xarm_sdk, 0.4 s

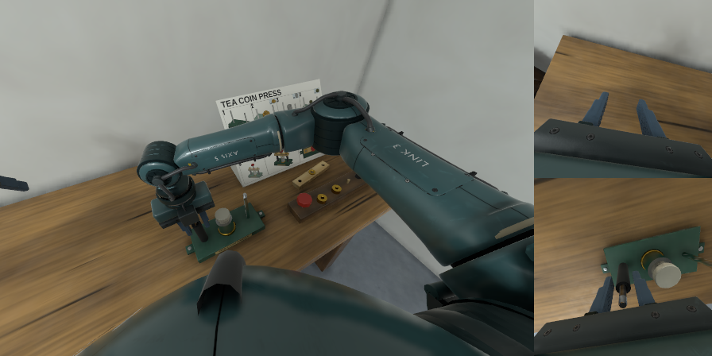R 361 117 91, 0 0 -100, 34 -94 0, 34. L 450 497 206, 55 19 -81, 34 -94 1, 50. Base. Head -11 46. Camera 108 -15 499, 68 -13 -72, -18 -98 0
right.set_servo_cartesian([361.3, 117.2, 90.5, 180.0, 0.1, 19.8])
right.set_gripper_position(259)
left.set_servo_cartesian([449.6, 497.1, 206.4, 179.5, -35.7, 20.0])
left.set_gripper_position(390)
base.move(0.0, 0.0, 0.0)
head.move(-10.6, 46.1)

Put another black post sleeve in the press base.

right.set_servo_cartesian([361.4, 117.3, 145.0, 180.0, 0.0, 19.3])
left.set_servo_cartesian([449.6, 497.3, 206.6, 179.5, -35.7, 20.0])
base.move(-0.2, -0.2, 0.0)
head.move(-10.5, 46.1)
